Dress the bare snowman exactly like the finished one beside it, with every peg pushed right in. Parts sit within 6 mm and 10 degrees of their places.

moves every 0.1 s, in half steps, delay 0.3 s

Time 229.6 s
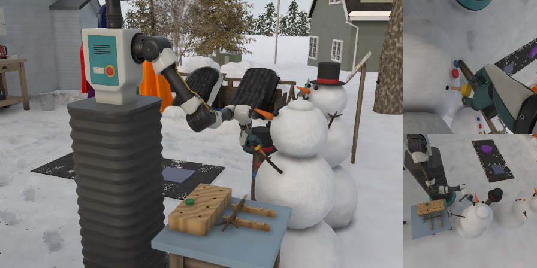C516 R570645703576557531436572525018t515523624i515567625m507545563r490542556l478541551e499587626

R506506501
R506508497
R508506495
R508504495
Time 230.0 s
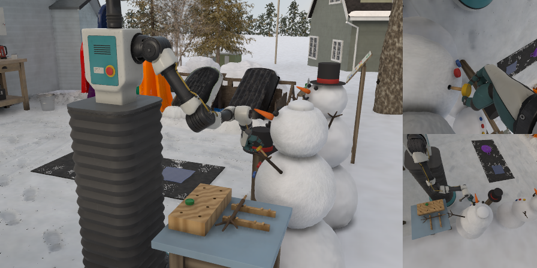C516 R572646703578556528437574525018t515523624i515567625m507545563r490542556l478541551e498588628

R508504497
R506506497
R506506497
R506506497
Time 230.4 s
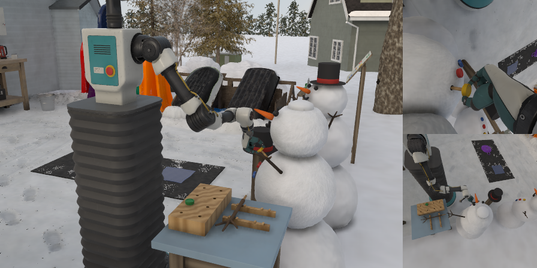C516 R574648702578556528437574525018t515523624i515567625m507545563r490542556l478541551e498587629

R506506497
R506504497
R506506495
R508506497
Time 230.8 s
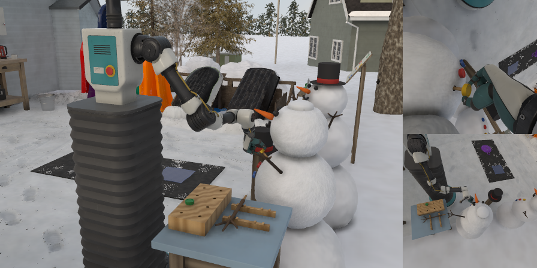C516 R575650702578556528437574525018t515523624i515567625m507545563r490542556l478541551e499587630

R508506497
R506504497
R506504497
R506506497
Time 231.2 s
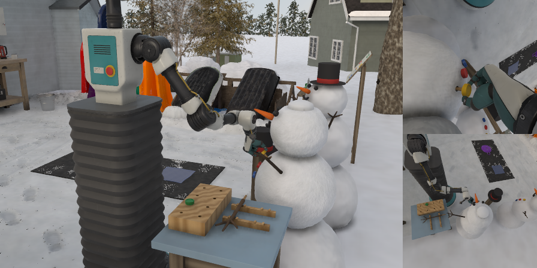C516 R577652701578556528437574525018t515523624i515567625m507545563r490542556l478541551e499587631

R506506497
R506506497
R506506495t502518496i503485496r500501499
R508506497
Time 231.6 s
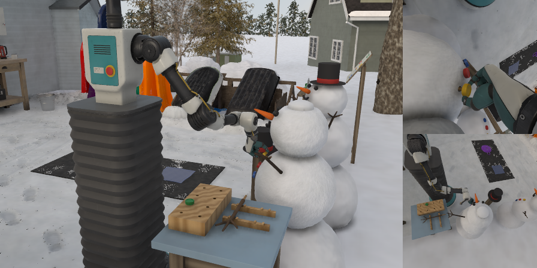C516 R578653701578556528437574525018t515523624i515567625m507545563r490542556l478541551e499587632

R508506497
R508506497
R506506497
R498496500
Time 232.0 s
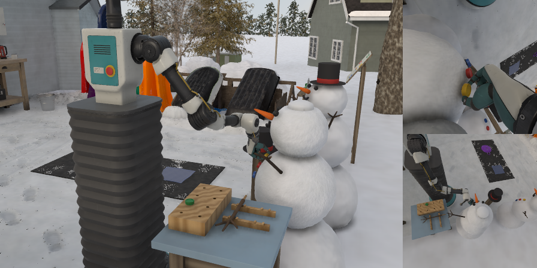C516 R580655700578556528437574525018t515523624i516567625m507545563r490543556l478541551e500587634

hold
hold
hold
hold
